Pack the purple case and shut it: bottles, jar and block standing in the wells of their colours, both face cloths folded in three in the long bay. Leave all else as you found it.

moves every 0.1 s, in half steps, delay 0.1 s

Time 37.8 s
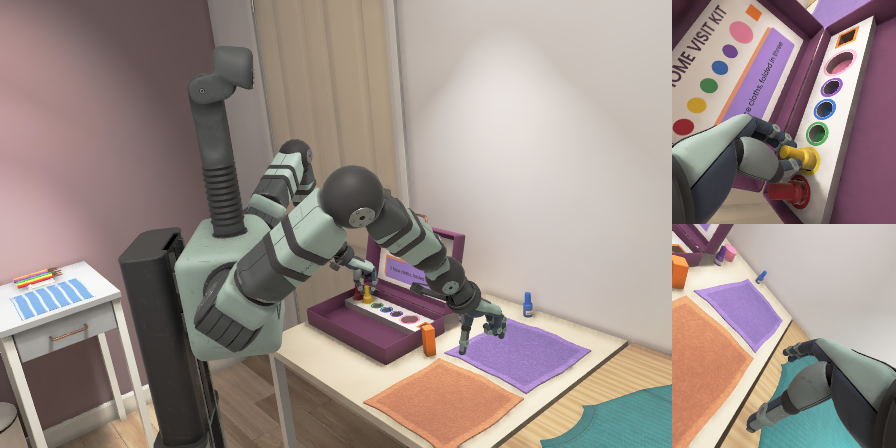C518 R556652501500600500584500554080t513489603i520589604m505590605r491534556e499557448 L504685650501600501401501487010t513473604i520450606m506452605r491464547e464574632

L497506499
L497498499
hold
L499498498
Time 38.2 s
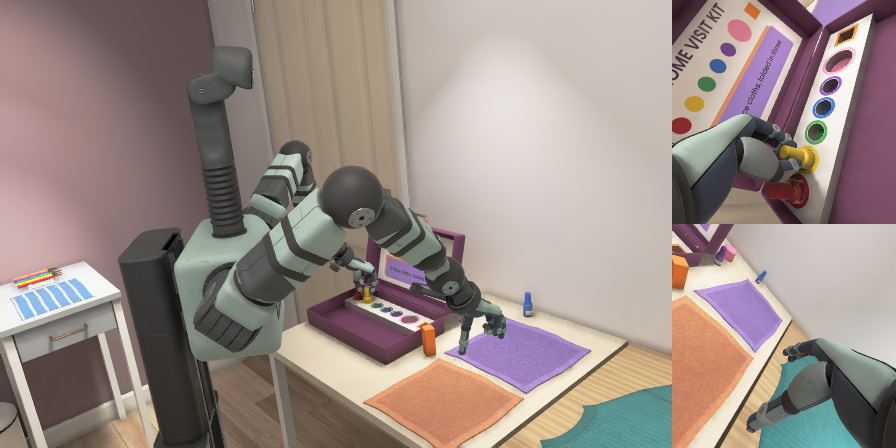C518 R556652501500600500584500554080t513489603i520589604m505590605r491534556e499557448 L504686650501600501401501487010t513473604i520450605m506452605r491464547e464575633

hold
hold
hold
Lt502489497i498508498m499503499
Lt500496499i499503499m500501499
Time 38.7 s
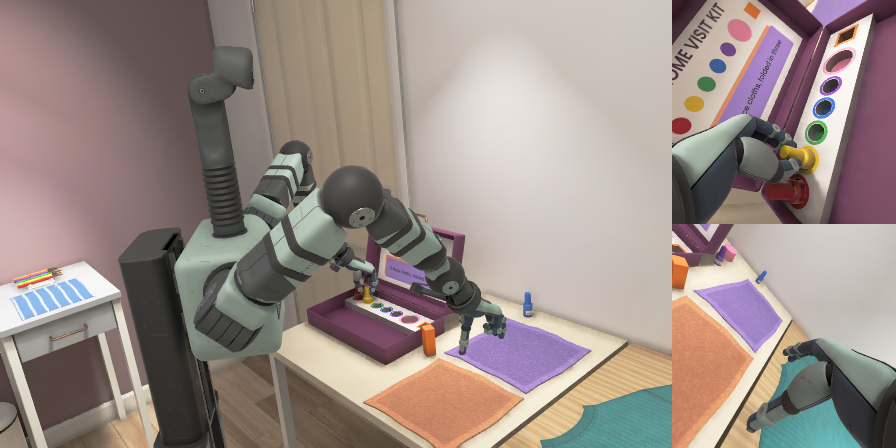C518 R556652501500600500584500554080t513489603i520589604m505590605r491534556e499557448 L504686650501600501401501487010t513473604i520450606m506452605r491464547e464575633

Lt500501500i500500499m500499500
Li500499500
Lt500501500i500499500m500499500
Li500499500m500499500
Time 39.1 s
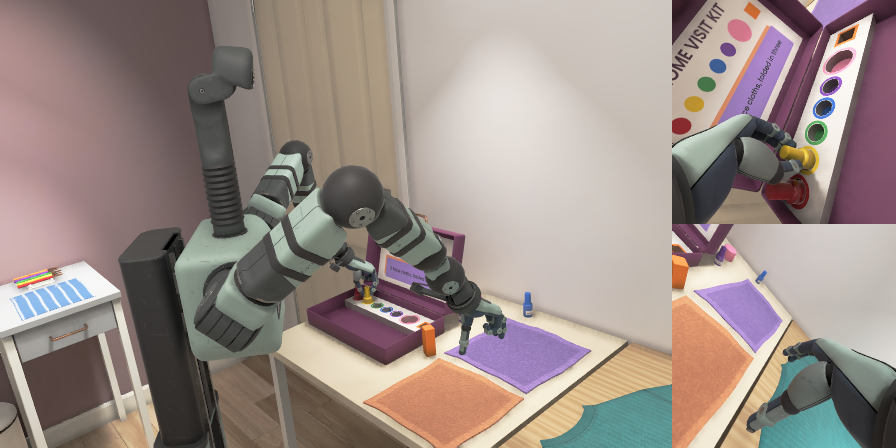C518 R556652501500600500584500554080t513489603i520589604m505590605r491534556e499557448 L504686650501600501401501487013t512475605i520448606m505451605r491464547e464574633

Lt500503500i500497500m500497500
Lt500506500i500493500m500491500r500501502
Lr500501504
Lt500502500i500497500r500501504
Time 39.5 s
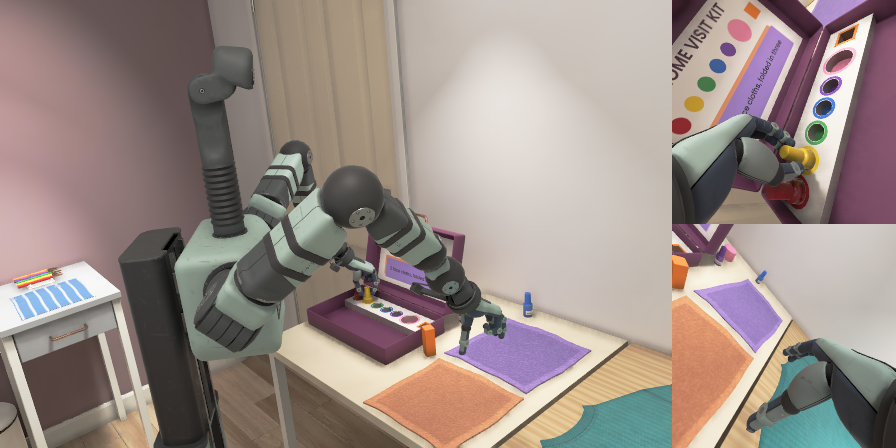C518 R556652501500600500584500554080t513489603i520589604m505590605r491534556e499557448 L504686650501600501401501487024t512480605i520442606m505444605r491465549e464575633

Lr500501505
Lr500501504
L497496499r500501504
L497482499
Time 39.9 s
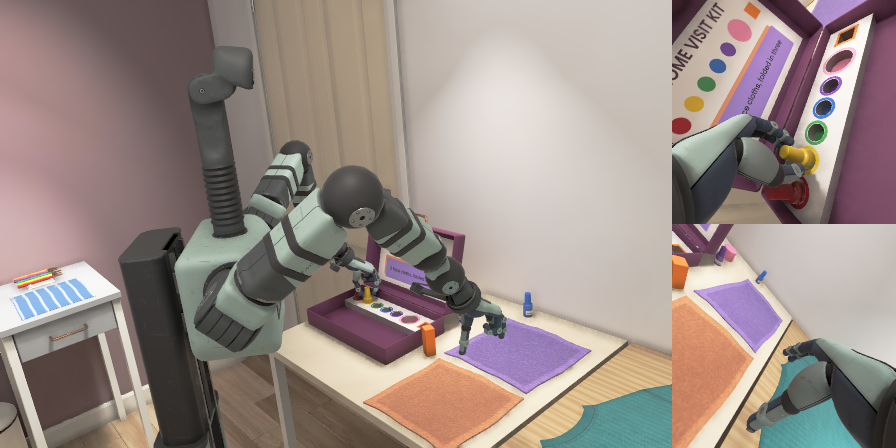C518 R556652501500600500584500554080t513489603i520589604m505590605r491534556e499557448 L504685650501600501401501487026t512480605i520442606m505442605r491466554e464574632

L499466496
L501456491
L508458485500498500500t500501500i500499500m500499500
L520478466500496500500t500504500i500495500m500496500
